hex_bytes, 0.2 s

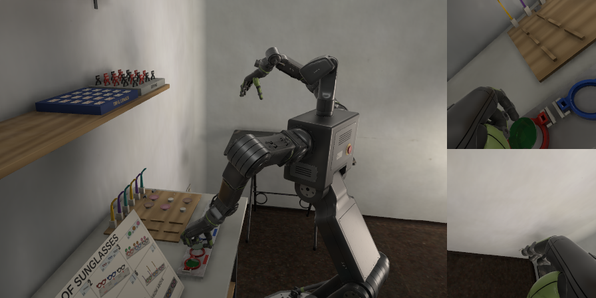R 142 329 1678, 0 100 0, -77 0 64, 96, tips 15 -12 123, 21 106 124, 4 106 125, -13 107 122, -28 104 102. L -83 748 1025, 0 100 0, 98 0 -18, 25, tips 16 -20 106, 16 -74 107, 7 -45 65, -10 -42 57, -22 -41 52. Base. Camera 782, 0 34 94, 100 -1 0

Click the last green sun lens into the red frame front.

8008008008008008000008008008008008008008008008008008008008008008007F77FC876825860800E69800800800800800800800800800800800800800800800800800800
